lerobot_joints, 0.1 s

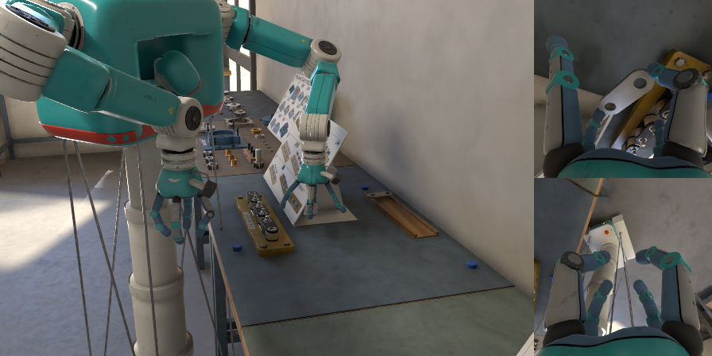R joints 73 64 -98 133 68 -67 -116, 294 -239 201, -1 0 -100, -90 -43 1, 44, tips 0 -29 123, 29 0 123, 0 29 123, -29 0 123. L joints 58 46 -90 105 -117 66 4, 365 204 91, -1 0 -100, 31 -95 -1, 76, tips 0 45 123, 81 0 120, 0 -44 123, -76 0 121. Torso joints 668. Base. Camera 813 -889 597, -44 83 -34, 88 47 -1
{"right_j1.pos": 73.2, "right_j2.pos": 63.5, "right_j3.pos": -98.4, "right_j4.pos": 133.4, "right_j5.pos": 68.0, "right_j6.pos": -66.5, "right_j7.pos": -116.2, "right_grip.pos": 35, "right_thumb_x.pos": 0.0, "right_thumb_y.pos": -28.8, "right_thumb_z.pos": 122.9, "right_index_x.pos": 29.0, "right_index_y.pos": 0.0, "right_index_z.pos": 122.7, "right_middle_x.pos": 0.0, "right_middle_y.pos": 29.0, "right_middle_z.pos": 122.9, "right_ring_x.pos": -28.9, "right_ring_y.pos": 0.0, "right_ring_z.pos": 122.7, "left_j1.pos": 57.9, "left_j2.pos": 46.5, "left_j3.pos": -90.2, "left_j4.pos": 104.5, "left_j5.pos": -117.0, "left_j6.pos": 65.6, "left_j7.pos": 4.1, "left_grip.pos": 60, "left_thumb_x.pos": 0.0, "left_thumb_y.pos": 44.9, "left_thumb_z.pos": 122.8, "left_index_x.pos": 80.6, "left_index_y.pos": 0.0, "left_index_z.pos": 120.3, "left_middle_x.pos": 0.0, "left_middle_y.pos": -44.5, "left_middle_z.pos": 123.0, "left_ring_x.pos": -76.4, "left_ring_y.pos": 0.0, "left_ring_z.pos": 121.1, "t1.pos": 668.0, "forward.pos": 0.0, "left.pos": 0.0, "turn_left.pos": 0.0}

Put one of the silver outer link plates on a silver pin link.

{"right_j1.pos": 73.2, "right_j2.pos": 63.5, "right_j3.pos": -98.4, "right_j4.pos": 133.5, "right_j5.pos": 68.0, "right_j6.pos": -66.5, "right_j7.pos": -116.2, "right_grip.pos": 35, "right_thumb_x.pos": 0.0, "right_thumb_y.pos": -28.9, "right_thumb_z.pos": 122.9, "right_index_x.pos": 28.4, "right_index_y.pos": 0.0, "right_index_z.pos": 122.6, "right_middle_x.pos": 0.0, "right_middle_y.pos": 28.6, "right_middle_z.pos": 122.9, "right_ring_x.pos": -29.0, "right_ring_y.pos": 0.0, "right_ring_z.pos": 122.6, "left_j1.pos": 53.7, "left_j2.pos": 46.8, "left_j3.pos": -89.7, "left_j4.pos": 114.1, "left_j5.pos": -123.9, "left_j6.pos": 69.6, "left_j7.pos": 23.2, "left_grip.pos": 48, "left_thumb_x.pos": 0.0, "left_thumb_y.pos": 18.8, "left_thumb_z.pos": 116.7, "left_index_x.pos": 85.5, "left_index_y.pos": 0.0, "left_index_z.pos": 116.7, "left_middle_x.pos": 0.0, "left_middle_y.pos": -9.3, "left_middle_z.pos": 112.1, "left_ring_x.pos": -76.1, "left_ring_y.pos": 0.0, "left_ring_z.pos": 121.3, "t1.pos": 668.1, "forward.pos": 0.0, "left.pos": 0.0, "turn_left.pos": 0.0}
